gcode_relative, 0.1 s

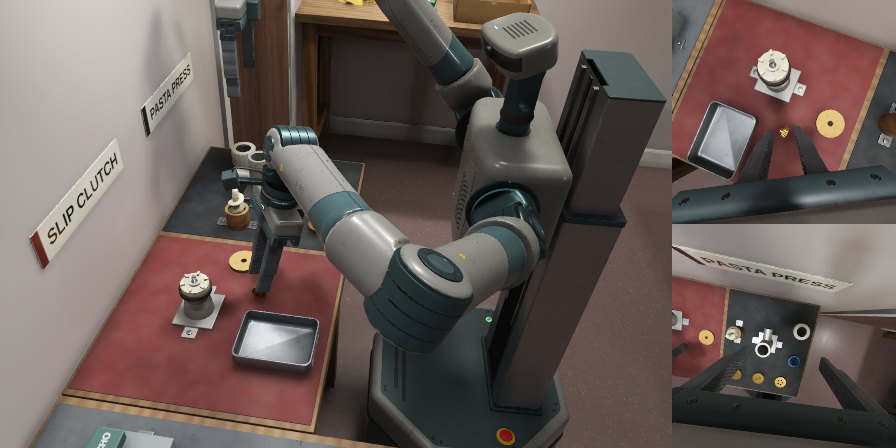R 613 -38 252, 0 0 -100, 0 -100 0, 128. L 510 331 50, 21 12 -97, 46 -89 -1, 38. Base. Camera 330 1034 770, 5 -77 -64, -99 -10 4

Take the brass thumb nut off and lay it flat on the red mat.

T2 G91 G1 X-0.5 Y-0.8 Z0.8 A1.7 B-2.0 C7.5 S37.8
